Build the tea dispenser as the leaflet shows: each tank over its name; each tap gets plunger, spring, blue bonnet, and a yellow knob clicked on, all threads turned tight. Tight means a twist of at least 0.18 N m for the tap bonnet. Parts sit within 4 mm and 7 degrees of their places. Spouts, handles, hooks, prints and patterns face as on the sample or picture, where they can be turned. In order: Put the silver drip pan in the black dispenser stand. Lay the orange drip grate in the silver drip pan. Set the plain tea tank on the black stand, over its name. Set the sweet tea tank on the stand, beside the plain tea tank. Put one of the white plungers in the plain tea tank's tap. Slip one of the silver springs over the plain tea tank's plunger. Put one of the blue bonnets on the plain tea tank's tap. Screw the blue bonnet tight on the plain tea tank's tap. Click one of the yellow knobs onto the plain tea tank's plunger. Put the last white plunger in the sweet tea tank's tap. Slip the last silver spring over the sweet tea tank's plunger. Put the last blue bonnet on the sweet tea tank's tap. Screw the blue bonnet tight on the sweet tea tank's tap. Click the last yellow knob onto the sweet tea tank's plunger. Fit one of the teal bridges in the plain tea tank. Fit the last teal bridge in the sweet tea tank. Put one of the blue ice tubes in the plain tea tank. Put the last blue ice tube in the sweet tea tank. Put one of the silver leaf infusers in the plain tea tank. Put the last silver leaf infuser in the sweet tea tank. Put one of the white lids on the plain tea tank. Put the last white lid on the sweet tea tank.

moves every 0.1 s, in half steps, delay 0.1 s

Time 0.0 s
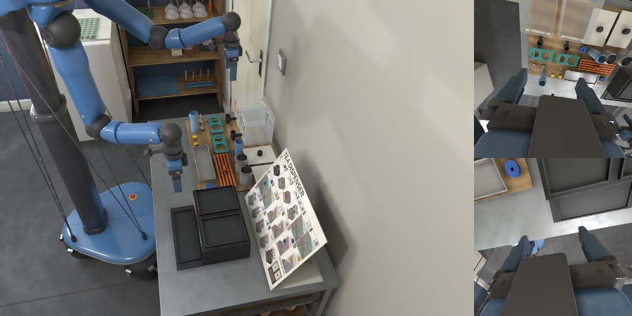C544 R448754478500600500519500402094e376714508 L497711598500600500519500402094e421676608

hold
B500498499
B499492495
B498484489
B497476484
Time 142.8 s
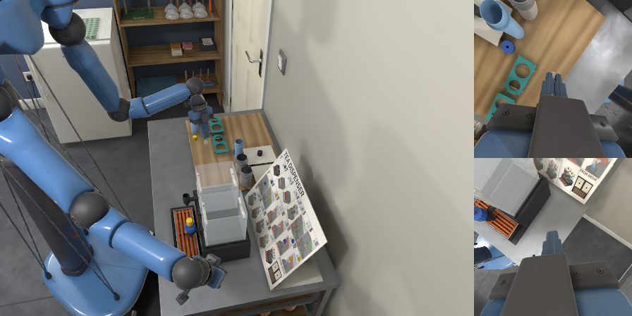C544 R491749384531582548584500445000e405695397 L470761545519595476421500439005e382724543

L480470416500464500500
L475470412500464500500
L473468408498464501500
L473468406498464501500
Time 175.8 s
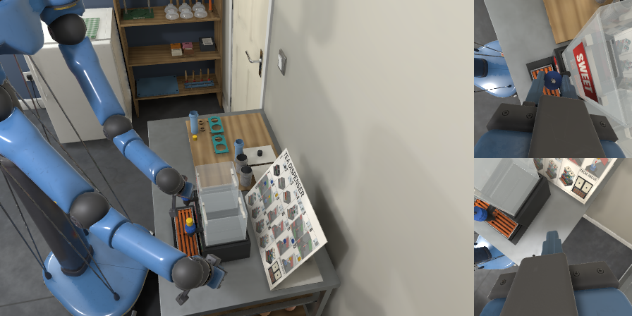C544 R491749384531582548584500445000e405695397 L458757463513587548597500474033e398706496

hold
L500500500500516500500
L500500500500534500500
L500502500500550500500
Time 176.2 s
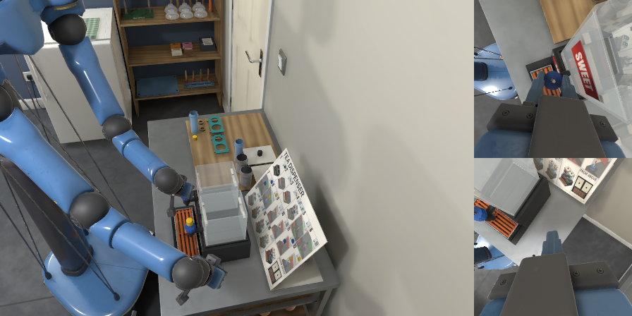C544 R491749383531582548584500445000e405695397 L458757463519587546593500462033e396709498

L500502500500564500500
L500502500500570500500
L500502500501572502500
L500502500501572502500
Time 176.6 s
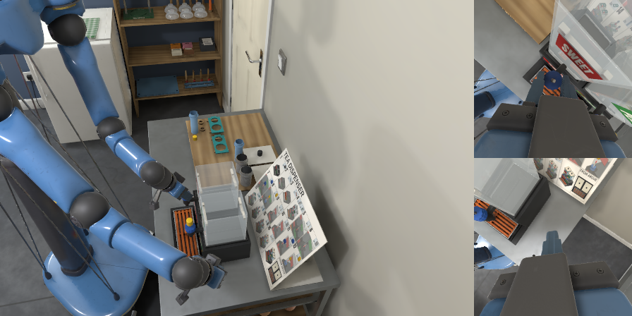C544 R491749384531582548584500445000e405695397 L458757463539587531562499422033e386717507

L498502501501572502500
L498502501501572502500
L500502500500572500500
L500502500500570500500
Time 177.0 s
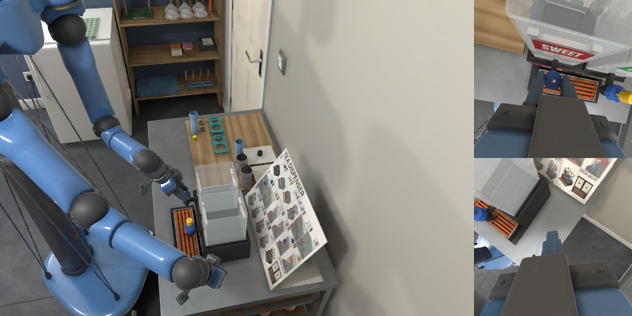C544 R491749384531582548584500445000e405695397 L458757463550587505511499401033e378723519

L500502500501570502500
L500502500503572501500
L501502502502572499500
L501502502500570500500
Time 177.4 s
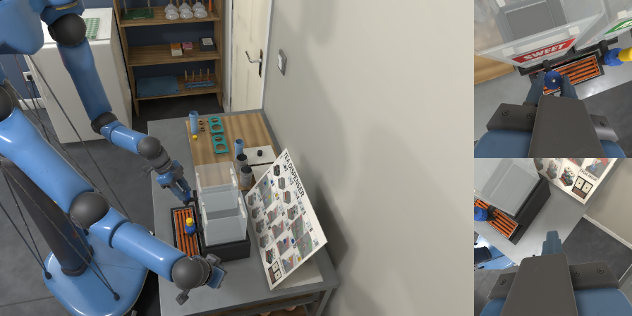C544 R491749384531582548584500445000e405695397 L458757463545587479458500409033e374725527

L500502500500568500511
L500502500502556499500
L500502500502538499500
L500502500500504500500
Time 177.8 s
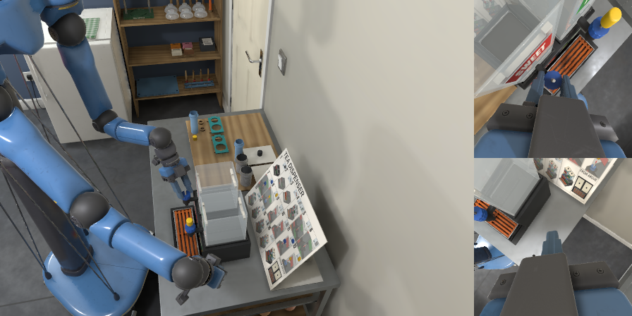C544 R491749384531582548584500445000e405695397 L458757463532587462425500434040e375725529

L500500500500470500500
L500498500502444499500
L500498500502426499500
L500500500500418500500
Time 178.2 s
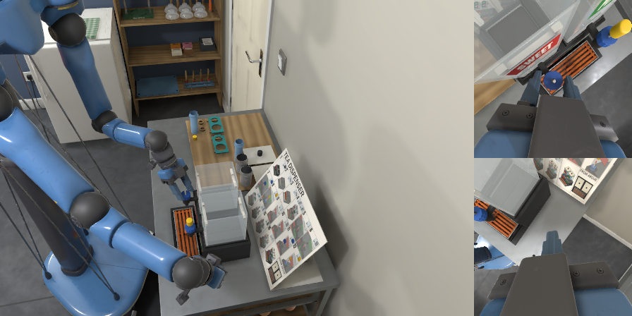C544 R491749384531582548584500445000e405695397 L458757463544587477454500411044e374725528

L501500502500418500500
L503498501500418500500
L500498500500418500500
L500500500500418500500
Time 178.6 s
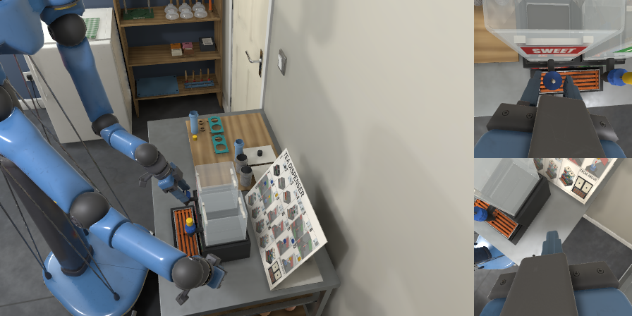C544 R491749384531582548584500445000e405695397 L458757463549587508516500401044e379722518

L498500501500418500500
L499498503500418500500
L499498503500418500500
L500498500498420501500
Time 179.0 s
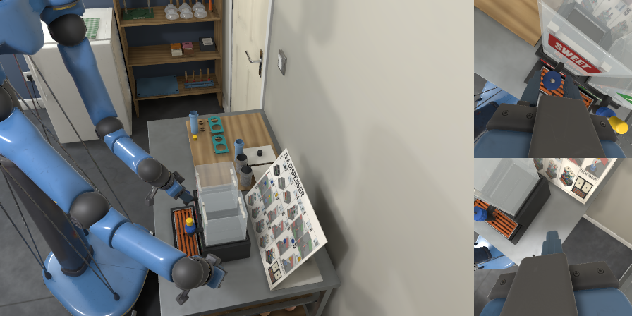C544 R491749383531582548584500445000e405695397 L458757463535587536571500430044e388715505

L500498500498422501485
L498500501500436500500
L498500501500456500500
L498498501500490500500
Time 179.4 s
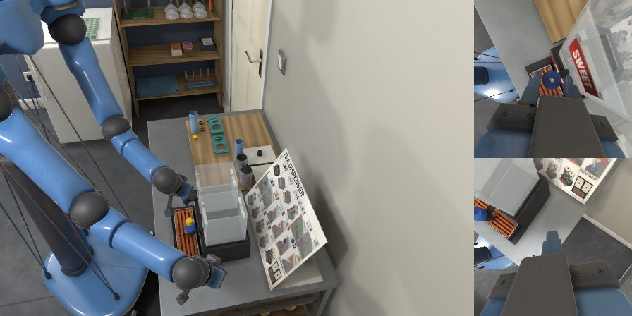C544 R491749383531582548584500445000e405695397 L458757463514587548596501471039e398707496

L500498500499524498500
L500500500499550498500
L500500500500566500500
L498500501500572500500
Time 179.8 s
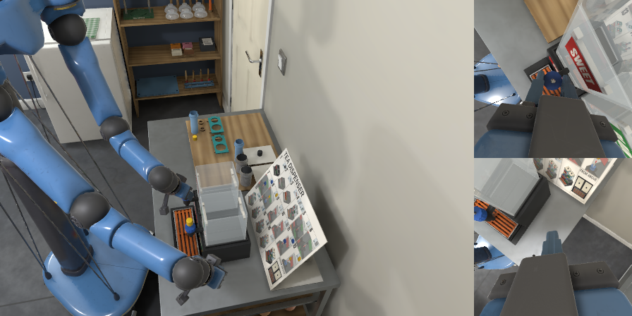C544 R491749384531582548584500445000e405695397 L458757463529587541581500442034e391713501

L498500501500572500500
L500500500500572500500
L500500500500570500500
L500500500500570500500
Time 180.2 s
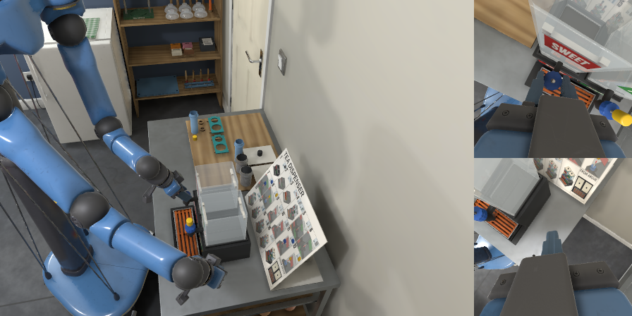C544 R491749384531582548584500445000e405695397 L458757463546587519538500408034e382720513

L500500500500572500500
L500500500500572500500
L500500500500572500500
L500500500500570500500
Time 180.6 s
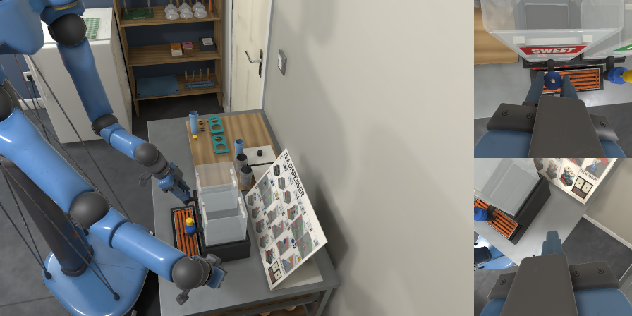C544 R491749384531582548584500445000e405695397 L458757463549587492484500401034e375724524

L499500498500570500500
L499500498500572500500
L500500500500570500510
L500500500500556500500
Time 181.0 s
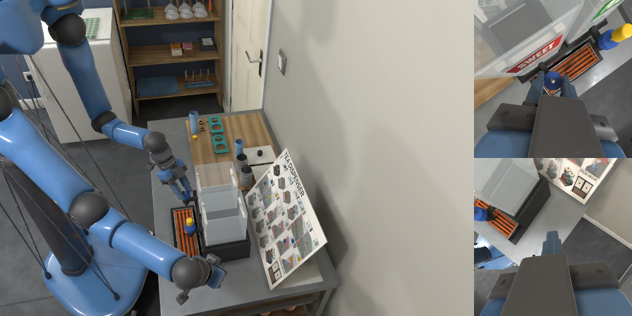C544 R491749384531582548584500445000e405695397 L458757463538587468435500424034e374725529

L500500500500536500500
L500500500500504500500
L500500500500470500500
L500500500500444500500
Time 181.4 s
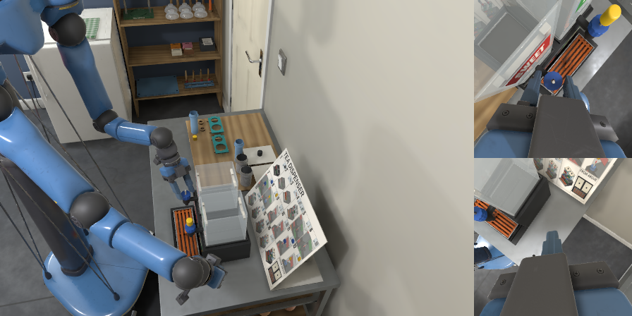C544 R491749384531582548584500445000e405695397 L458757463536587466432500427044e374725529

L500500500500426500500
L500498500500420500500
L500498500500418500500
L501500502500418500500
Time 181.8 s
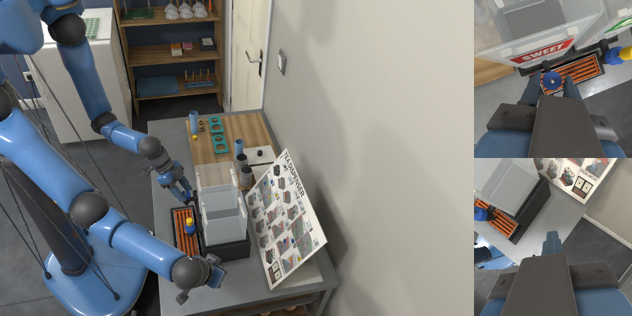C544 R491749384531582548584500445000e405695397 L458757463549587492484500401044e376724524

L501500502500418500500
L498498501500418500500
L498498501500418500500
L501498502500418500500
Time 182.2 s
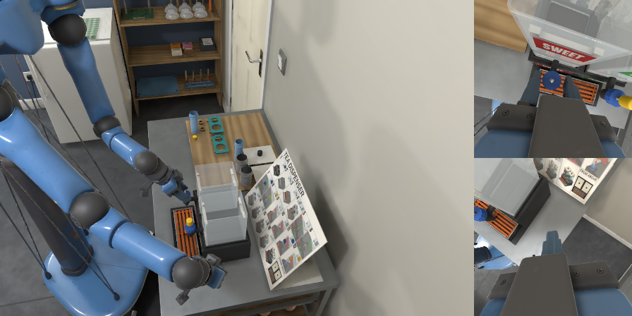C544 R491749384531582548584500445000e405695397 L458757463544587523545500411044e383720512

L500498500500418500500
L498500501498418501500
L499500503498422501485
L498498501500436500500
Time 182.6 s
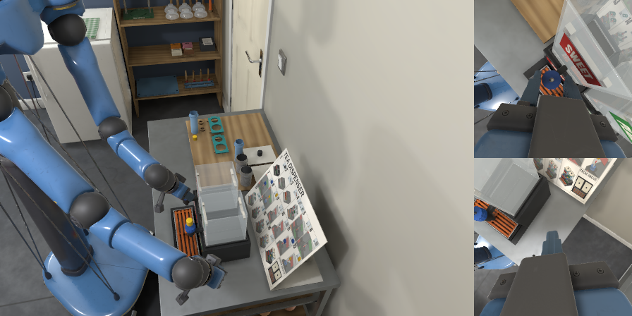C544 R491749383531582548584500445000e405695397 L458757463523587544589500454044e394710499

L500498500500454500500
L498498501500476500500
hold
hold
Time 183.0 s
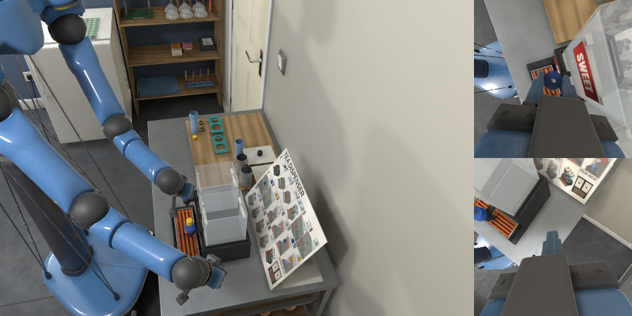C544 R491749383531582548584500445000e405695397 L458757463512587549597500474034e398706496

hold
hold
L502500499499516498500
L501500497499532498500
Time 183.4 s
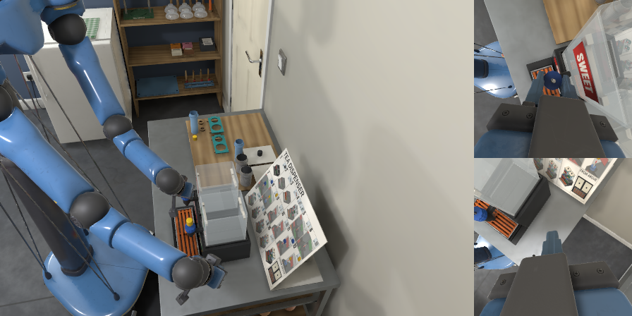C544 R491749383531582548584500445000e405695397 L458757463515587547595500469034e397707496

L500500500500550500500
L500500500500566500500
L498500501500572500500
L498500501500570500500
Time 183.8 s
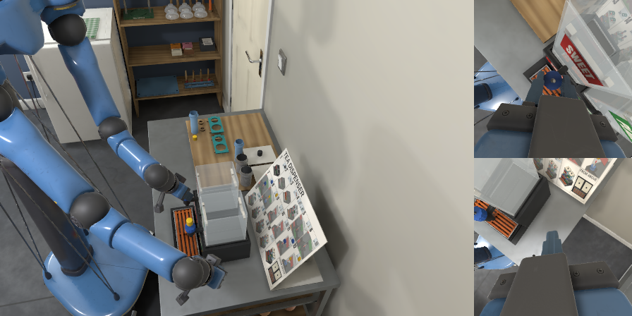C544 R491749384531582548584500445000e405695397 L458757463535587536572500430034e388715504

L500500500500570500500
L500500500500572500500
L500500500500572500500
L500502500500570500500
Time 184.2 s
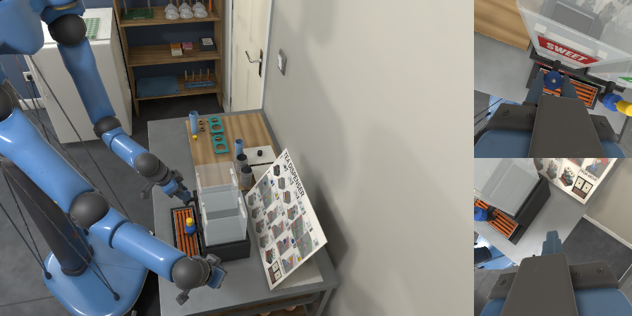C544 R491749383531582548584500445000e405695397 L458757463548587512525500403034e380722516

L500502500500570500500
L500502500500572500500
L500502500500572500500
L500502500500570500500
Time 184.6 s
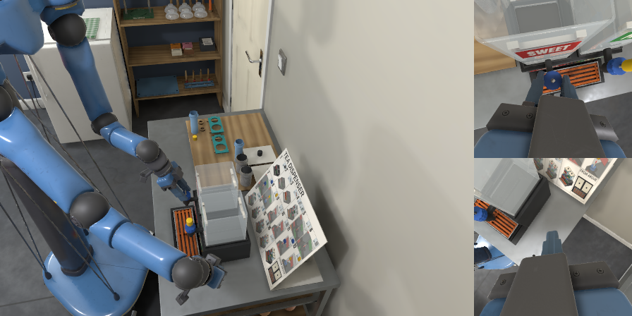C544 R491749384531582548584500445000e405695397 L458757463548587485470500404034e374725526

L500502500500570500500
L500502500500568500510
L500500500500556500500
L500500500500538500500
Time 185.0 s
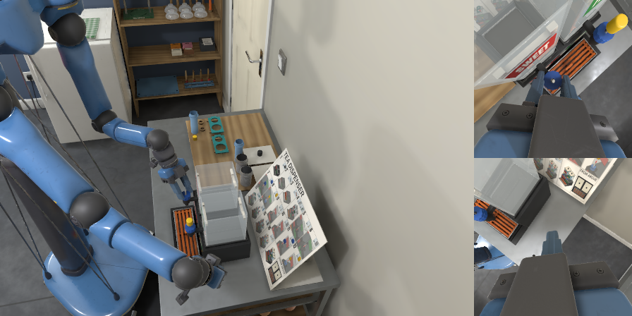C544 R491749384531582548584500445000e405695397 L458757463535587464429500430034e374725529

L500500500500504500500
L500500500500470500500
L500500500500444500500
L500500500500426500500
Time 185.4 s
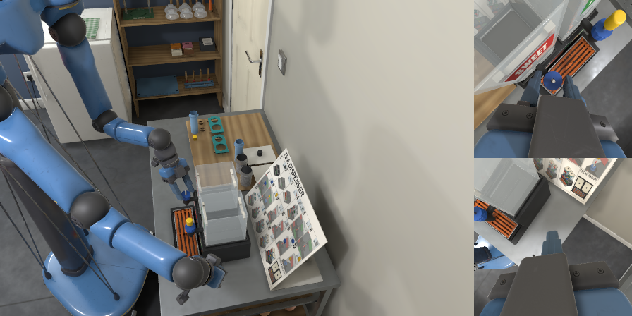C544 R491749384531582548584500445000e405695397 L458757463540587470441500419044e374725529

L500498500500418500500
L500498500500418500500
L501500502500418500500
L501500502500418500500
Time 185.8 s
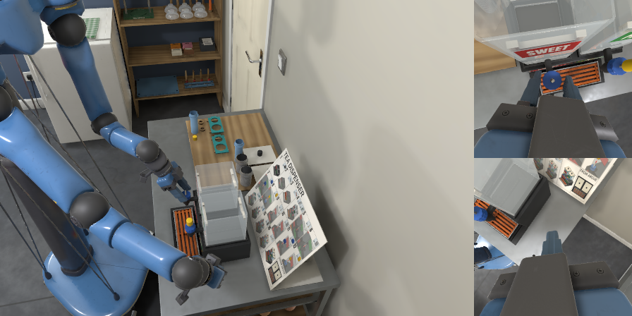C544 R491749384531582548584500445000e405695397 L458757463550587500500500400044e377724521

L500498500500418500500
L498498501500418500500
L498498501500418500500
L498500501498418501500
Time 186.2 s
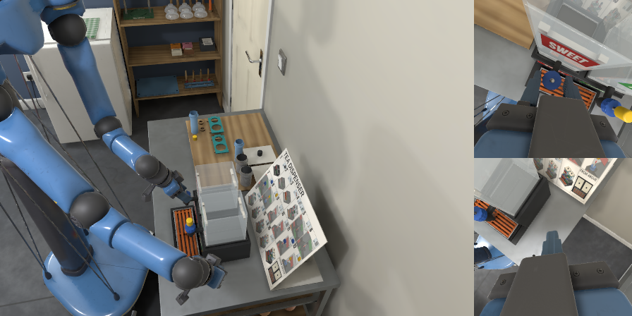C544 R491749384531582548584500445000e405695397 L458757463541586530559500419044e385718508

L501500502498418501500
L501498502500422500485
L498498501500438500500
L498498501500458500500
